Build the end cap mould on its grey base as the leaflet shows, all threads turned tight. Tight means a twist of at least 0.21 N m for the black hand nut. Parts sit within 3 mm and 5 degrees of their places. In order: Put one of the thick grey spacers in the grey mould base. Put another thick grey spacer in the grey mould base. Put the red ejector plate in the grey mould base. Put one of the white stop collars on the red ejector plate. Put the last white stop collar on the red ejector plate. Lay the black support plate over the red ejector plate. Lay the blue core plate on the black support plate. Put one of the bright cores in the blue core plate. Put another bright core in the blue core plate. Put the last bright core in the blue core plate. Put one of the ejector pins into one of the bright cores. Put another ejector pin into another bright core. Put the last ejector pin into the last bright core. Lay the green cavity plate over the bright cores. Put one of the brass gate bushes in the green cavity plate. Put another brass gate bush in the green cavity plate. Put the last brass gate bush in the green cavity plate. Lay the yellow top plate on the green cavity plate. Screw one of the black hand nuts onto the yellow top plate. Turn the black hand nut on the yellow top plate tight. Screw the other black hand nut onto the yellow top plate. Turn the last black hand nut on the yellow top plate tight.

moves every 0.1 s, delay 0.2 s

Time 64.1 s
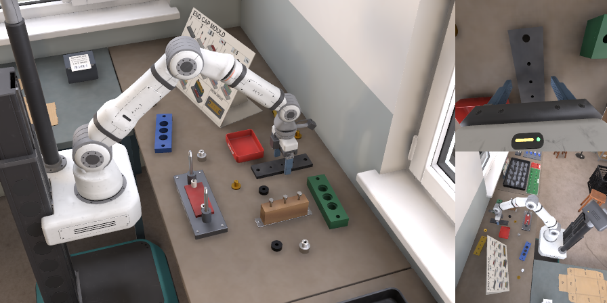C540 R541815603499600500531500405082e466703589

R499500500
hold
R500500500500500500460
R500499500500500500460
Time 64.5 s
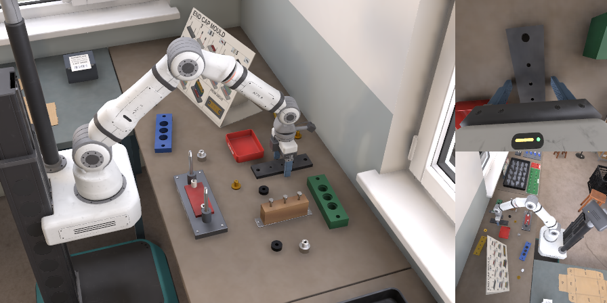C540 R541817603500600500531500405082e467704589

R500500500500500500460
R500500500500500500460
R500500500500500500460
R500499500500500500460
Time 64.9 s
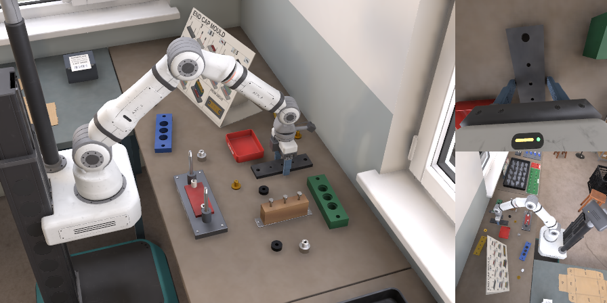C540 R541817603500600500531500405063e467704589

R500498500500500500490
R499490499500503500490
R498480498500507500490
R493471493500512499500
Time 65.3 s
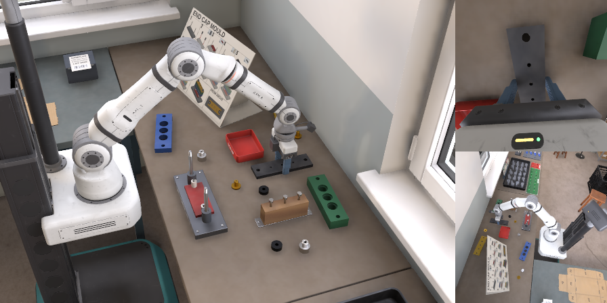C540 R541817603499600500531500405058e467704589

R489468489500516500500
R485470485500519500500
R484474484499519500500
R483478483499519500500
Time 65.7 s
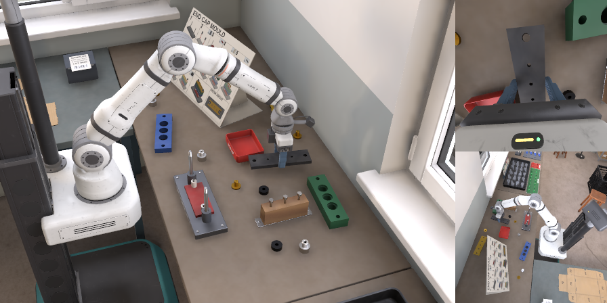C540 R537805599500600500512500401058e461698587

R483480483500519500500
R482483483500520500500
R482484483500520501500
R482485483500519501500
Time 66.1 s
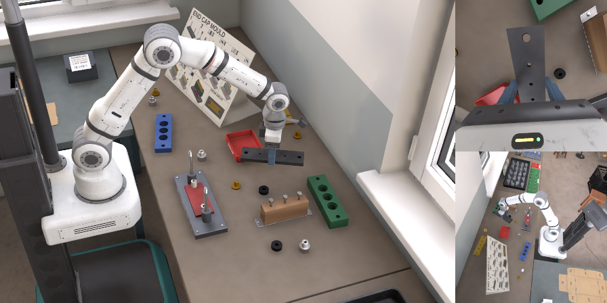C540 R530797592500600500483500401058e452691583

R483486483500519500500
R482486482500519500500
R482486482500519500500
R482486483500519500500
